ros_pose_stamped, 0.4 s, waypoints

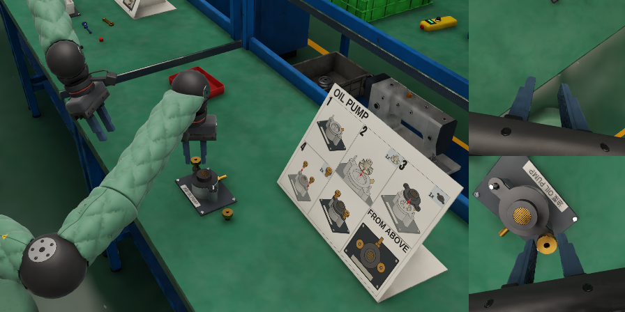R 816 -317 79, 0 0 -100, -94 35 0, 29. L 618 -198 136, 26 -21 -94, -62 -78 0, 32. Camera 535 -1366 966, 27 73 -63, 94 -35 -1
right_pose: {position: {x: 0.8163, y: -0.3166, z: 0.0788}, orientation: {x: 0.571, y: -0.821, z: -0.001, w: 0.001}}
right_gripper: {position: 0.0288}
left_pose: {position: {x: 0.6177, y: -0.1976, z: 0.1361}, orientation: {x: 0.930, y: -0.326, z: 0.161, w: 0.056}}
left_gripper: {position: 0.0317}

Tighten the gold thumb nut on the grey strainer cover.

right_pose: {position: {x: 0.8166, y: -0.3164, z: 0.0762}, orientation: {x: 0.585, y: -0.811, z: 0.002, w: 0.000}}
right_gripper: {position: 0.0398}
left_pose: {position: {x: 0.6179, y: -0.1975, z: 0.1359}, orientation: {x: 0.930, y: -0.327, z: 0.162, w: 0.056}}
